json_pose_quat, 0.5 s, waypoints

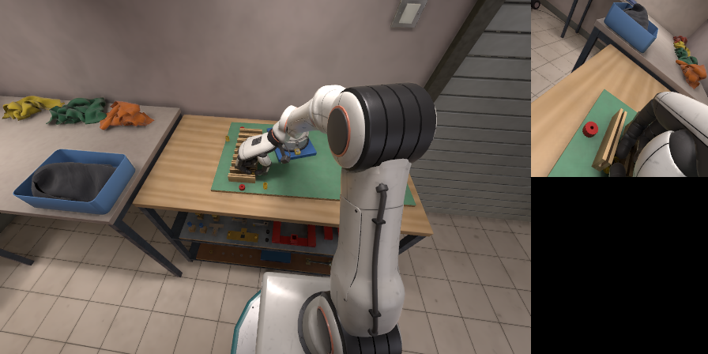R 554 265 799, 1 2 -100, 3 100 2, 0, tips 24 50 155, 26 81 157, 9 61 100, -14 57 89, -30 57 80. Base. Head 5 52. Camera 17 164 1466, 62 6 -78, 9 -100 0
{"arm": {"position": [0.554, 0.265, 0.799], "rotation": [0.004, 0.015, 1.000, 0.012], "gripper": 0.000, "thumb": [0.024, 0.050, 0.155], "index": [0.026, 0.081, 0.157], "middle": [0.009, 0.061, 0.100], "ring": [-0.014, 0.057, 0.089], "little": [-0.030, 0.057, 0.080]}, "base": [0.000, 0.000, 0.000], "head": [0.093, 0.900]}

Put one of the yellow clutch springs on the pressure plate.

{"arm": {"position": [0.555, 0.264, 0.818], "rotation": [0.003, 0.016, 1.000, 0.012], "thumb": [0.024, 0.054, 0.153], "index": [0.027, 0.076, 0.155], "middle": [0.009, 0.063, 0.093], "ring": [-0.015, 0.058, 0.084], "little": [-0.030, 0.058, 0.076]}}
